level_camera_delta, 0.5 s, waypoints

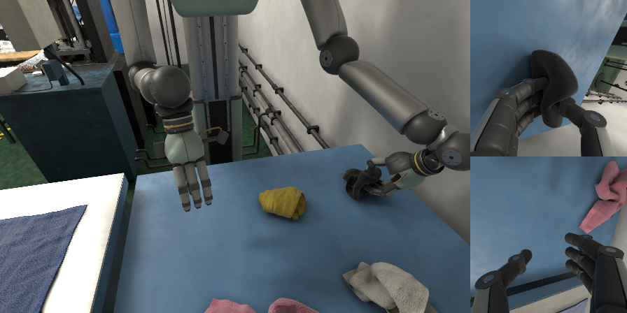R -98 397 367, 13 93 -35, 32 -37 -87, 50, tips 0 -35 145, 23 32 146, 0 33 147, -23 33 146. L 380 489 500, -28 82 51, -44 -58 68, 11, tips 0 14 145, 23 -9 146, 0 -14 147, -23 -10 146. Base. Camera 1378, -1 62 78, 100 2 0

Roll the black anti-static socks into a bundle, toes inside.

R500500500500500500501t500499500i500501500m500500500r500500500 L500503499509500505489t500493497i500501499m500507498r500502499 B500500500
